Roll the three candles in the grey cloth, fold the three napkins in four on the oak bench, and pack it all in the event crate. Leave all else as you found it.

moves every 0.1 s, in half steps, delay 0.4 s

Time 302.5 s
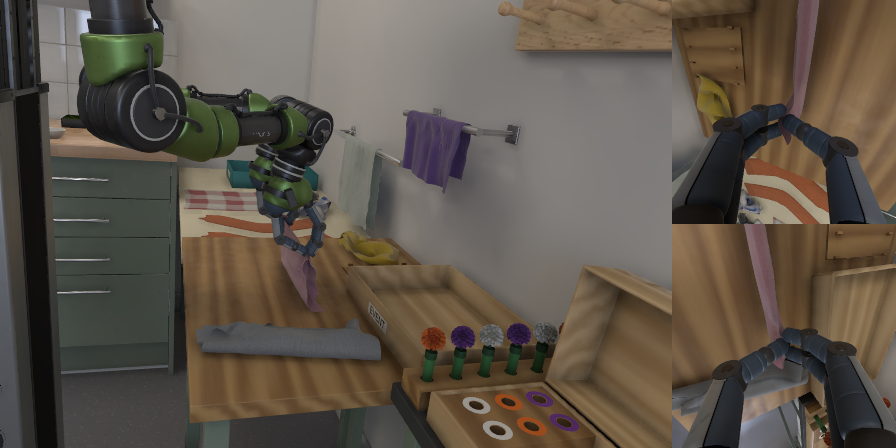C516 R495583490538592508589461524000t500496642i512507645m488507645e437518422 L482583538538592508411539477000t500506643i512494645m488494644e393518518

R519484503502502496500 L522484505503502495500
R509490500502502496500 L512490502
hold
hold
hold
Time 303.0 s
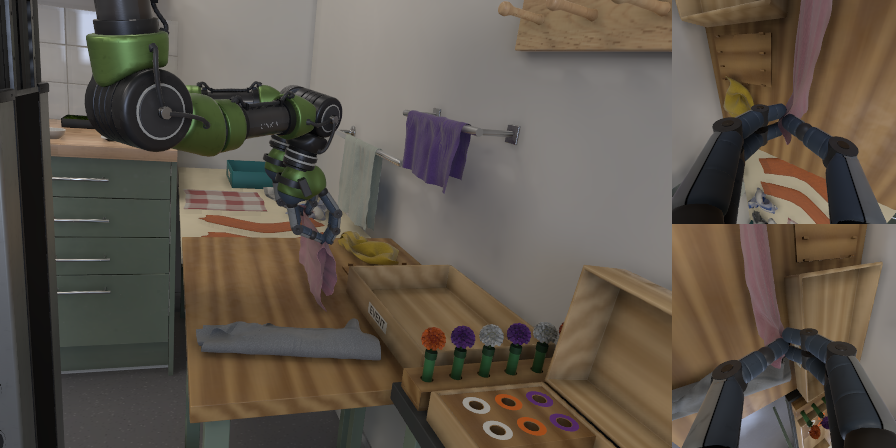C516 R503577492544589510587455521000t500496642i512507645m488507645e439518423 L492577541545589510413546480000t500506643i512494645m488494644e398518519

hold
hold
hold
hold
hold
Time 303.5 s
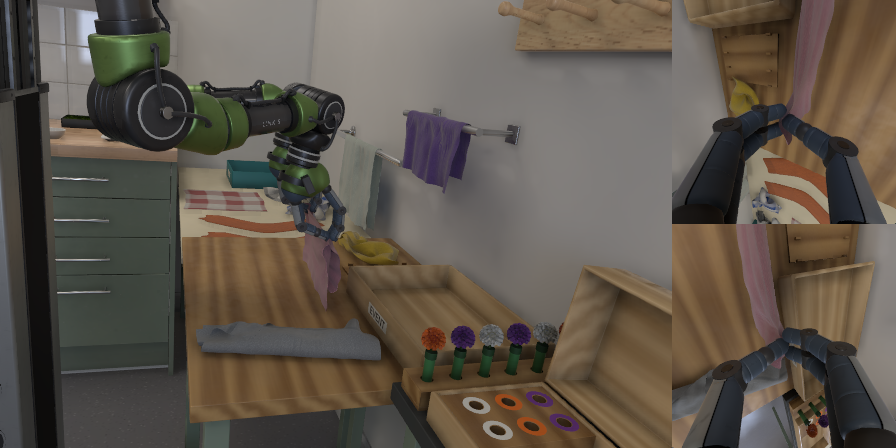C516 R504576492546588510586453520000t500496642i512507645m488507645e439518424 L493576541546588510414547481000t500506643i512494645m488494644e399518519

hold
hold
hold
hold
hold
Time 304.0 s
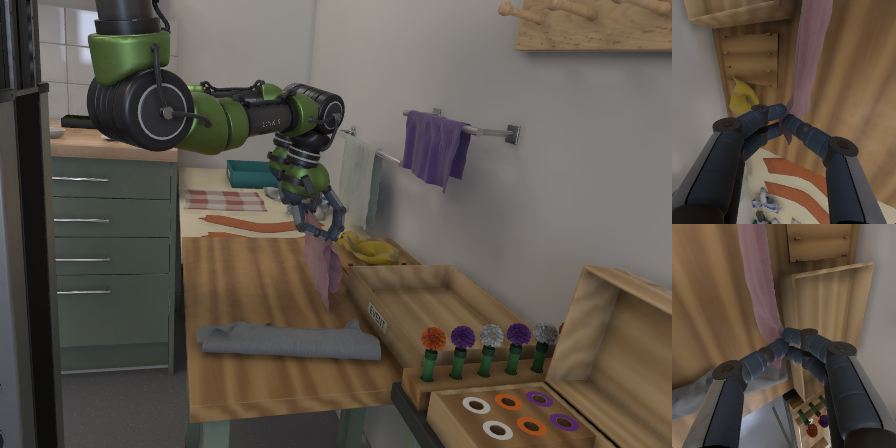C516 R504576492546588510586453520000t500496642i512507645m488507645e439518424 L493576541546588510414547481000t500506643i512494645m488494644e399518519

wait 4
R496502498 L496502498
R495504497499500502500 L493504496
R490508497 L488508496499500502500
R486512497501500503500 L487512495
R484516496500500504500 L485516494500500504500
R483518493 L483518493500500504500
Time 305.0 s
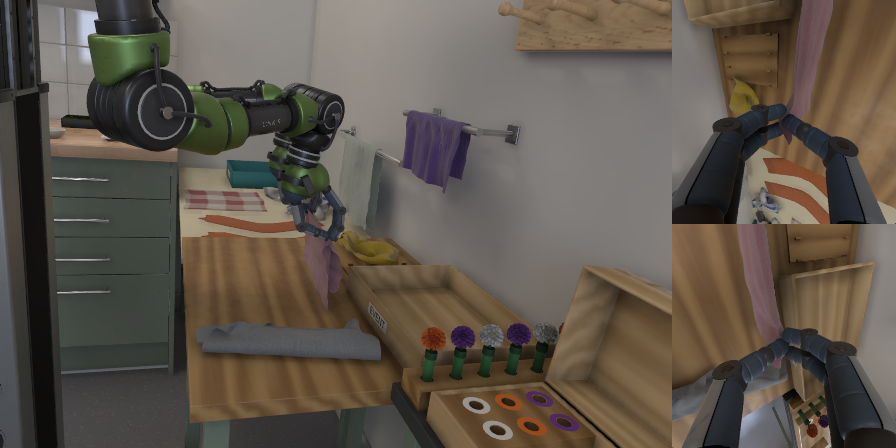C516 R504576492546588510586453520000t500496642i512507645m488507645e439518424 L493576541546588510414547481000t500506643i512494645m488494644e399518519

R485518494500500504500 L485518494500500504500
R487518495499500506500 L486518497499500506500
R488518496499500506500 L488518496499500506500
R492518498499500506500 L492518498499500506500
R496518498 L496518498
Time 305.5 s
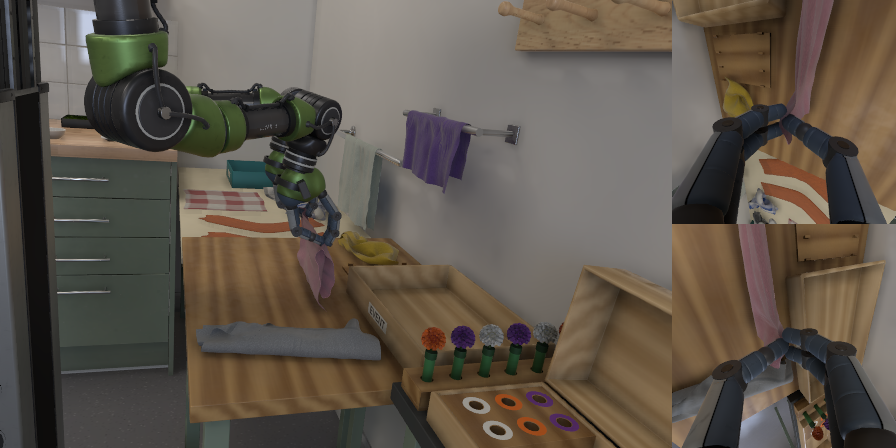C516 R502579492543590510587455520000t500496642i512507645m488507645e438518423 L491579540544589510413545481000t500506643i512494645m488494644e398518519

R502516501498500504500 L500516500498500504500
R506514501 L506514501
R508512502499500502500 L508512502
R509510500 L511508501499500502500
R507506499 L509506500
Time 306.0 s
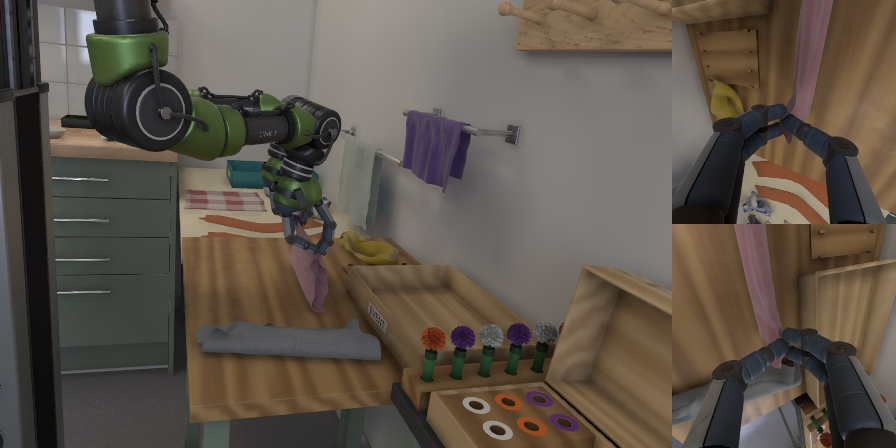C516 R500583491540591509589459520000t500496642i512507645m488507645e438518423 L489583540540591509411541480000t500506643i512494645m488494644e398518519

R504502500
hold
hold
hold
hold
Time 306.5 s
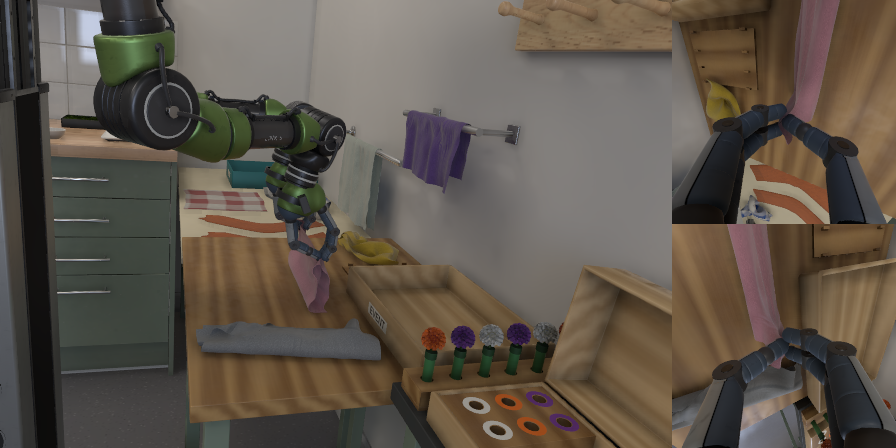C516 R502586492538592508590461520000t500496642i512507645m488507645e440517425 L491586540538592508410539480000t500506643i512494645m488494644e401519520

R499500497
hold
R495500497501500503500 L494500499
R490502497 L490502497502500501500
R484504496 L484504496501498503500
R480506494498500504500 L480504496
R474508493500500504500 L474508493500500504500
R472510492499500506500 L472510494
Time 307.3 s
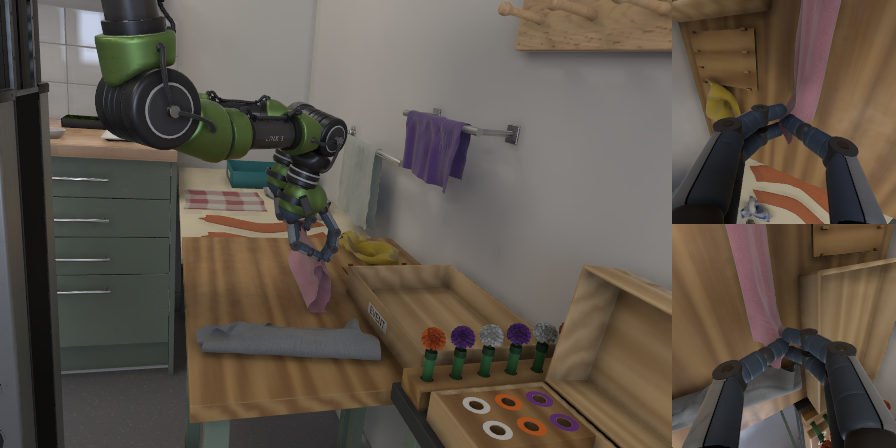C516 R502586492538592509590461520000t500496642i512507645m488507645e441517425 L491586540538592508410539480000t500506643i512494645m488494644e402519520

R469514490 L470512493500500504500
R470514493500500504500 L470514493500500504500
R468518492500500504500 L468516492
R468518492500500504500 L468520492500500504500
R468522492498500504500 L468520492498500504500
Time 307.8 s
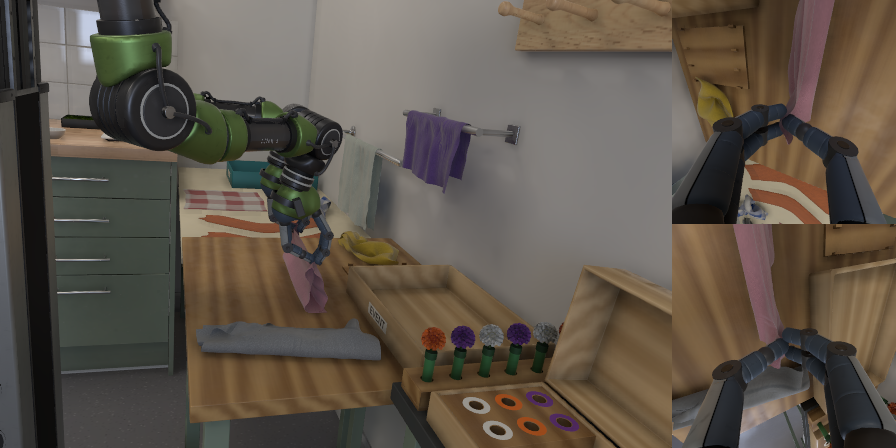C516 R498588491535593508591464520000t500496642i512507645m488507645e439518424 L487588539536593509409537480000t500506643i512494645m488494644e399518520

R470522493498500504500 L470522493498500504500
R472524492500500504500 L472524494500500504500
R472526492499500506500 L474526493499500506500
R474528493499500506500 L474528493499500506500
R474528493499500506500 L474528493499500506500
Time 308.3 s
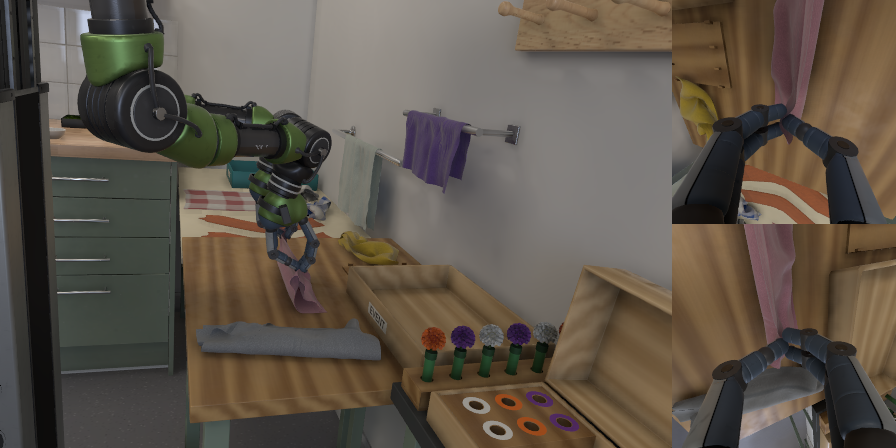C516 R491592489532594508592467521000t500496642i512507645m488507645e437518422 L480592538533594508408534479000t500506642i512494645m488494644e395518519

R479528493499500506500 L476528494499500506500
R479526493499500506500 L478526495499500506500
R482526495499500506500 L482524495499500506500
R482524495499500506500 L484524496499500506500
R484524496499500506500 L486524497499500506500
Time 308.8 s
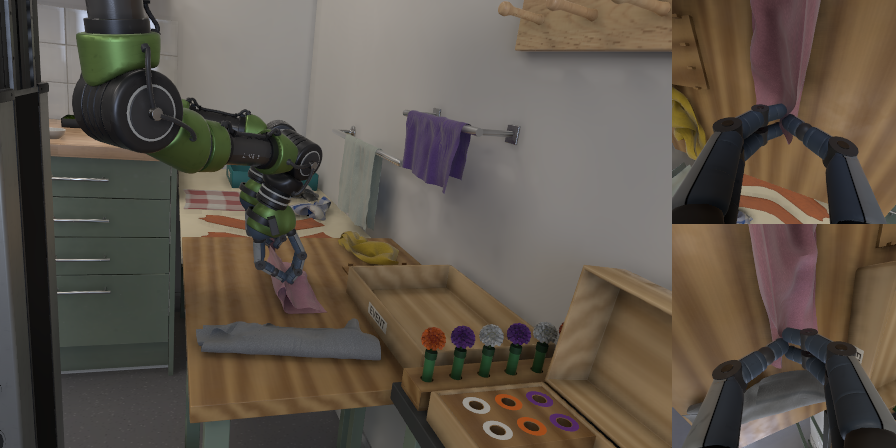C516 R485598488529596507593471521000t500496642i512507645m488507645e436518421 L474598536529595507407530479000t500506642i512494645m488494644e393518518

R486522497499500506500 L486522497499500506500
R490518497499500506500 L488520496499500506500
R492516498499500506500 L490516497497500505500
R494512499 L492512498498500504500
R495508497 L494508499
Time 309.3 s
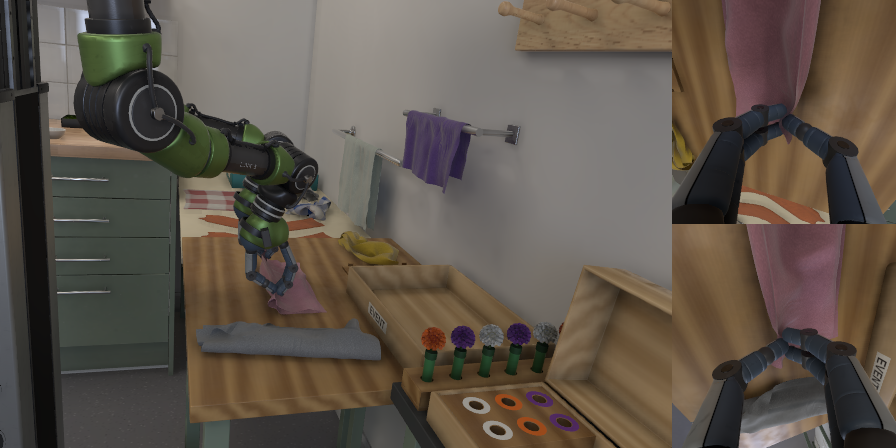C516 R481604487524597506595475521000t500496642i512507645m488507645e436518422 L470604536524597506406525479000t500506642i512494645m488494644e393518518

R496504498499500502500 L496504498
hold
hold
hold
L498498499499500502500
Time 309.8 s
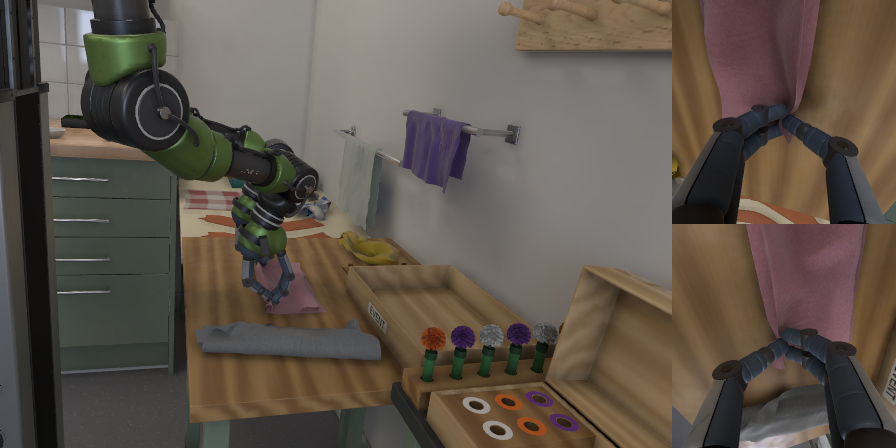C516 R480607487520598505595479521000t500496642i512507645m488507645e437518423 L469607535521598505405522478000t500506642i512494645m488494644e395518519

R496500498
R495498497t500505498i500494498m500494498 L496498498t500493497i500506498m500505498
R493498496t500496501i500502500m500501500 L494500499499500502500t500502501i500498501m500497501
R493498496t500490503i500506501m500506501 L492500498t500508503i500493502m500493502
R492500498499498502500t500488504i500508502m500507502 L492500498499500502500t500510503i500491501m500490502
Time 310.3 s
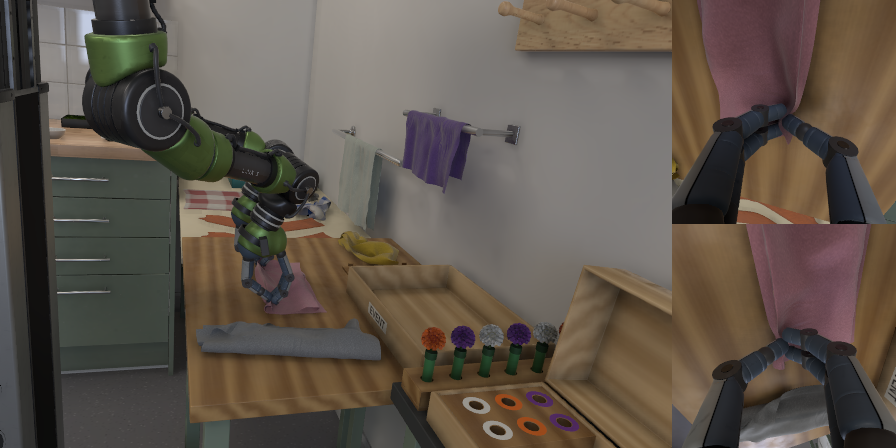C516 R480608487520598504596480521000t500496642i512507645m488507645e438518424 L469608535520598505405521478000t500506642i512494645m488494644e395518519

R492500498t500489503i500509502m500508502 L493498496t500510502i500490501m500491502
R492498498i500506501 L492498498501500503500t500505501i500495501m500495501
R490498497t500494500i500506500m500506500 L490498497t500505500i500494500m500494500
R490498497501500503500t500497500i500503500m500504500 L488498496500500504500i500496500m500496500
R490498497t500494500i500506500m500506500 L488498496t500506500i500494500m500494500
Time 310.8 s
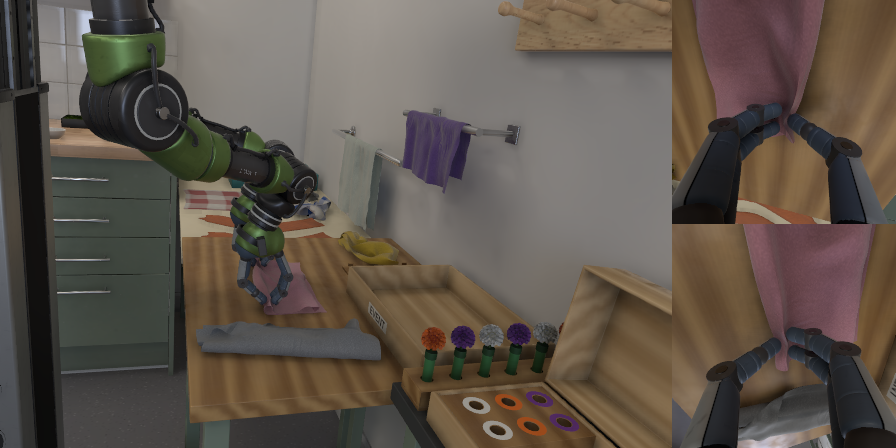C516 R478608486519598504596480522009t500487645i512513646m488513646e437518423 L467608535519598504404520478009t500514645i512488646m488487646e395518519

R492496498t500497500i500503500m500504500 L490498497t500504500i500496500m500496500
R492496498499500502500t500495500i500505500m500505500 L492496498t500505500i500495500m500495500
R494494499 L495492497t500503500i500497500m500497500
R497484496500500500500 L499480497499498502500
R502472496 L502470496497494501500i500499500m500499500
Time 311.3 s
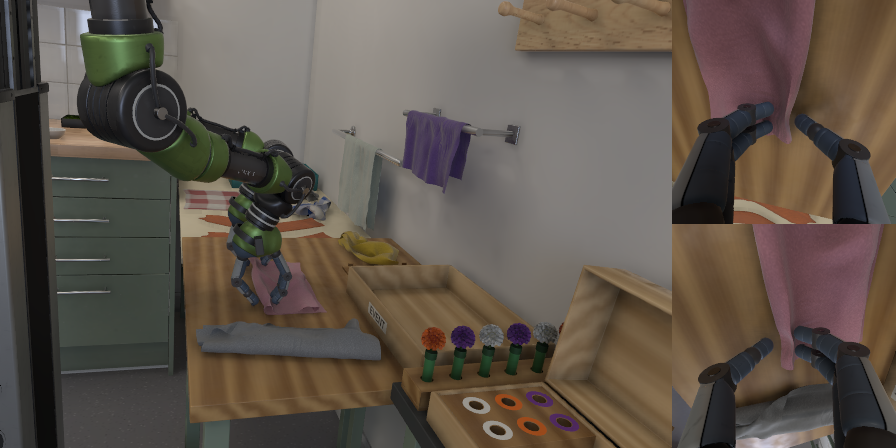C516 R477608486518598504596482522025t500478646i512520647m488520647e437518422 L466607534517598504404517478025t500522646i512480647m488480647e395518519

R506464494501500498500 L505462496498490499500
R508460493500500496500 L506464494498488499500
R509462491501502494500 L508472493498484499500
R513466489501502494500 L508482493496480500500
R517470484502502492500 L509490491496476500500
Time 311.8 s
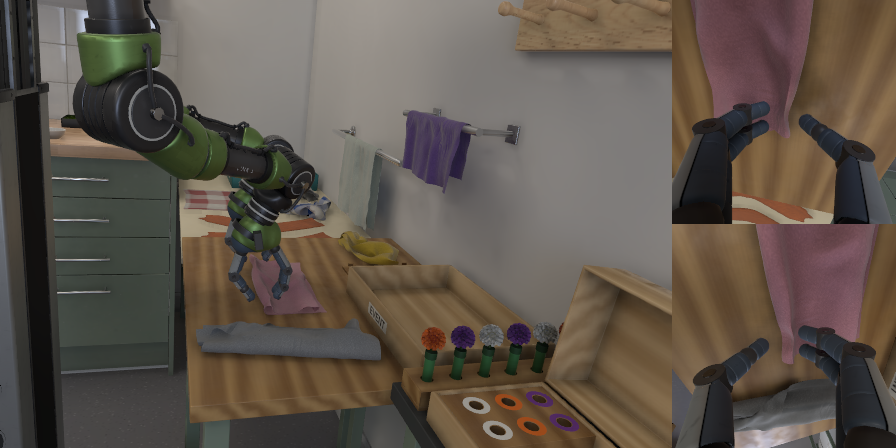C516 R476604486517598504596482522033t500475646i512524647m488524647e436518421 L465604534516599504404517476032t500525646i512476647m488476647e394518518

R520472479503502490500 L510492490496472500500
R523472474504502488500 L511492488495468502500
R527472471505504487500 L513492489493464501500
R528474469503504486500 L514494487492460502500
R530474469504504484500 L512494486492458502500
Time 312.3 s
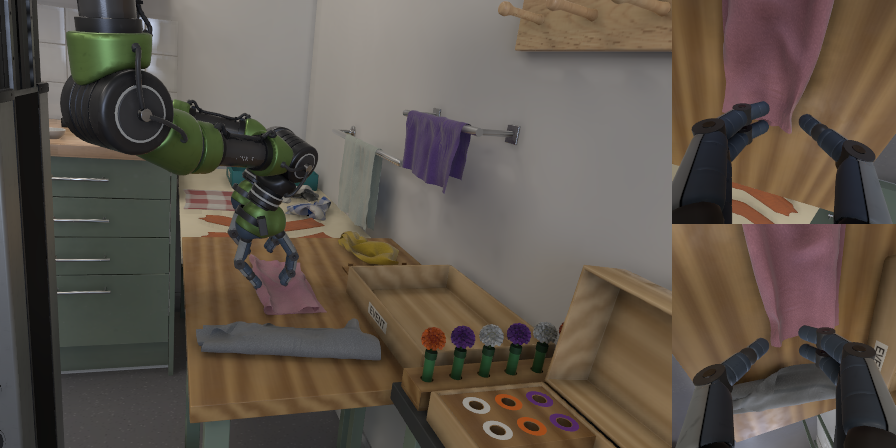C516 R480597483522597505595478521033t500474646i512524647m488524647e434519418 L467599533516599504409516462032t500525646i512476647m488476647e393518518

R529476468504504484500 L512496486492456502500
R530478469506504485500 L512496486493456501500
R528480469505504487500 L515498485493456501500
R527480471505504487500 L515496485494456503500
R523480474502504488500 L515498485494458503500
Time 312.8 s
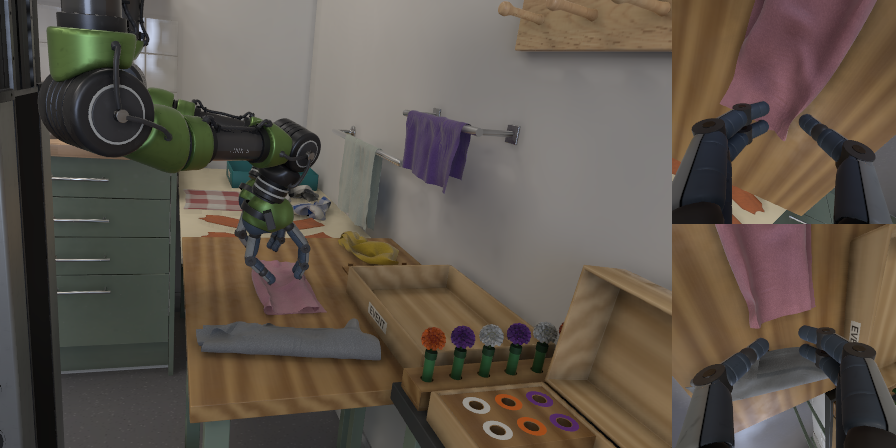C516 R486591477531595508593468518033t500474646i512524647m488524647e430519413 L470598530513599503423512437032t500525646i512476647m488476647e396518518

R521482477502502488500 L513498484494460503500
R521482482503502490500 L513500484496460503500
R517484482503502490500 L513500484496462503500
R516484483502502492500 L513500484496462503500
R514486487502502492500 L514502483495462504500
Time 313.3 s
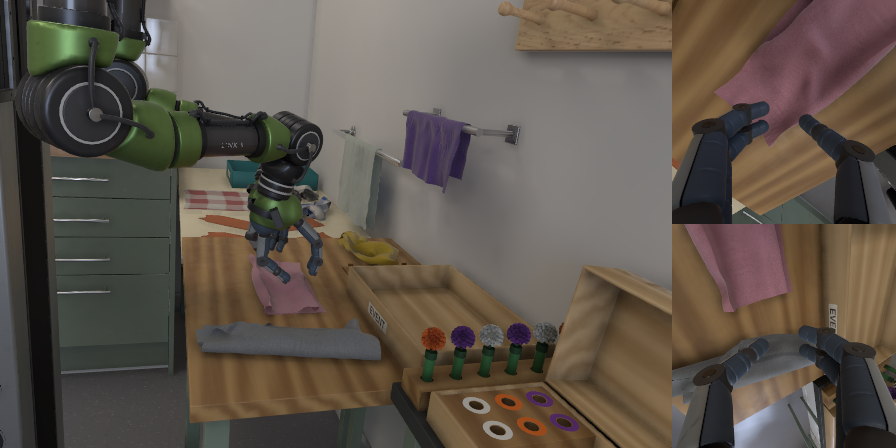C516 R493587471541591510590458514033t500474646i512524647m488524647e425518408 L474598527510599502448507415032t500525646i512476647m488476647e397518519

R514486487502502492500 L514504483495462504500
R514488487502502492500 L514504483495462504500
R512488486501500494500 L512506482496464503500
R511488488501500494500 L512506482496464503500
R510488490501500494500 L512508482495464504500
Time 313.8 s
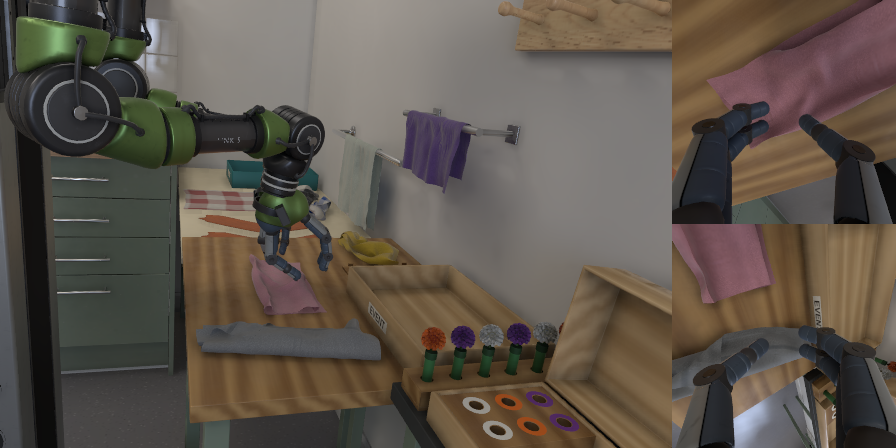C516 R497583468547588511587452512033t500474646i512524647m488524647e423518406 L477598523506600502475503403032t500525646i512476647m488476647e397518519

R509490491501500494500 L513508480495462504500
R508492493503500495500 L514510483497464505500
R507492495 L511510483498470504500
R505494496502500496500 L508506489499476502500
R502496496 L505504491499482502500
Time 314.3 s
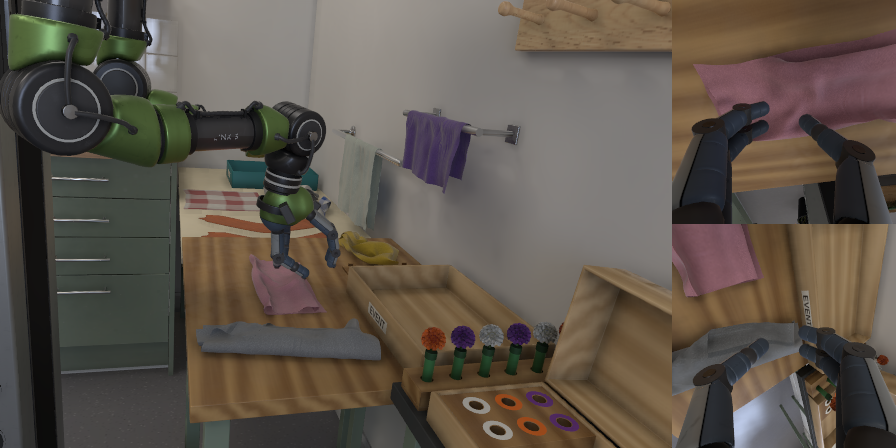C516 R500581465551585512585448511033t500474646i512524647m488524647e421518405 L480600520503600500503500400032t500525646i512476647m488476647e397518519

L501502494
R499498497
hold
hold
hold
